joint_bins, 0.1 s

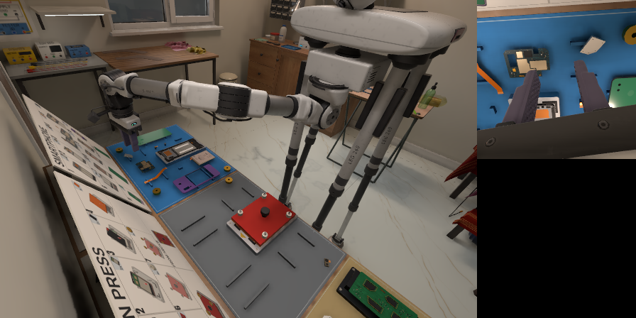R joints 10 105 104 56 70 87 -73, 771 -401 83, 1 0 -100, 17 -99 0, 40. Torso joints 528. Base. Camera 963 324 556, -57 -55 -61, -73 68 7

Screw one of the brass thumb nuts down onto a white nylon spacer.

128 128 128 128 128 128 128 92 128 131 114 128
